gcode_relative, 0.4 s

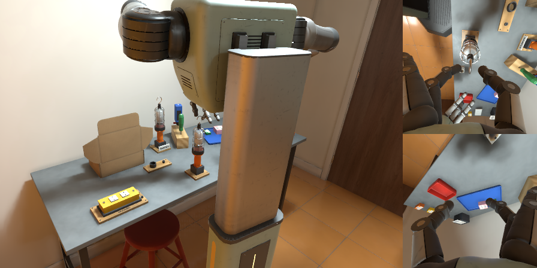R 402 -395 975, 38 -18 -91, 44 90 0, 59, tips 0 -40 145, 23 100 132, 0 37 146, -23 102 129. L 393 -111 1071, 0 0 -100, 98 19 0, 30, tips 0 25 145, 23 -99 132, 0 -23 147, -23 -99 132. Camera -589 459 1518, 77 -46 -43, -49 -87 5

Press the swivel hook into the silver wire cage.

T1 G91 G1 X0.0 Y0.0 Z0.0 A0.0 B0.0 C0.0 S59.9
T2 G91 G1 X-38.0 Y45.6 Z46.6 A0.0 B0.0 C0.0 S59.6
T2 M100 (thumb) 0.0 8.9 0.1
T2 M100 (index) 0.0 -1.2 -1.2
T2 M100 (middle) 0.0 -9.1 -0.4
T2 M100 (ring) 0.0 -1.9 -1.4
